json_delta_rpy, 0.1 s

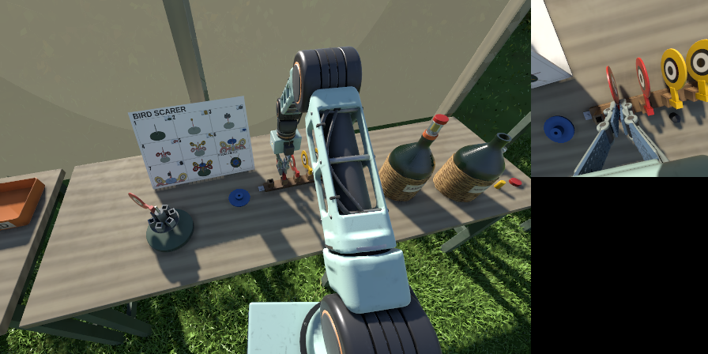R 613 63 66, 0 1 -100, 24 -97 -1, 5. Base. Camera -4 134 771, 63 0 -77, -1 -100 0

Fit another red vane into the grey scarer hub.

{"arm": {"position": {"x": 0.0, "y": 0.1, "z": 1.7}, "grip": 0.00}}
